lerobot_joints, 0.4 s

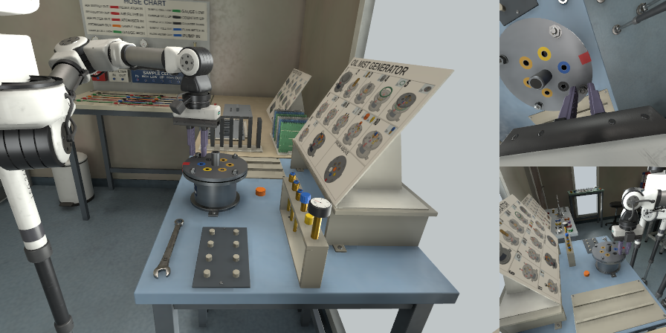R joints -93 109 74 131 66 89 -107, 552 132 968, 0 0 -100, -92 39 0, 20. Torso joints 575. Camera 485 -579 1237, 26 88 -40, 96 -26 5
{"j1.pos": -93.2, "j2.pos": 108.5, "j3.pos": 73.8, "j4.pos": 130.7, "j5.pos": 65.5, "j6.pos": 89.3, "j7.pos": -107.4, "grip.pos": 18, "t1.pos": 574.9}

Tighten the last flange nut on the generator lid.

{"j1.pos": -93.6, "j2.pos": 109.9, "j3.pos": 74.3, "j4.pos": 130.6, "j5.pos": 64.8, "j6.pos": 88.3, "j7.pos": -137.9, "grip.pos": 0, "t1.pos": 574.8}
